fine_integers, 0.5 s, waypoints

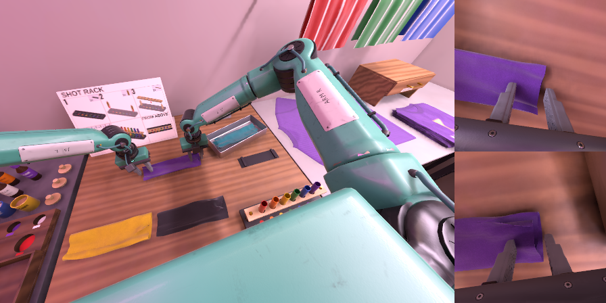R 589 -40 845, -1 7 -100, 0 -100 -7, 39. L 593 190 845, 0 -5 -100, 0 100 -5, 39. Base. Camera 129 -26 1417, 60 -22 -77, -35 -94 0
58891,-4019,84476,-30751,58,214,3932,59317,18955,84487,-33,31362,-785,3858,0,0,0

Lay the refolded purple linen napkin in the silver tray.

58917,-4072,83340,-30744,77,201,3932,59263,18943,83327,-30,31356,-801,3858,2,0,1
